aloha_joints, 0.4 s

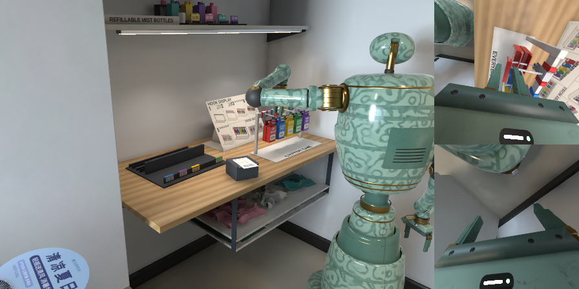R joints -18 -1 17 60 22 -42 66, 87 -311 467, 0 0 -100, 98 18 0, 110. L joints 84 69 -64 114 138 -132 40, 423 352 1065, 3 2 -100, 79 61 3, 24. Torso joints 339. Base. Camera -1287 834 1500, 94 -9 -33, -9 -100 1
[1.458, 1.201, -1.110, 1.997, 2.400, -2.297, 0.699, 0.21, -0.319, -0.019, 0.302, 1.052, 0.382, -0.741, 1.145, 1.00, 0.339, 0.000, 0.000, 0.000]

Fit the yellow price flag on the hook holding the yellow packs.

[1.580, 1.234, -1.140, 1.989, 2.547, -2.399, 0.751, 0.21, -0.320, -0.019, 0.302, 1.053, 0.381, -0.741, 1.145, 1.00, 0.339, 0.000, 0.000, 0.000]
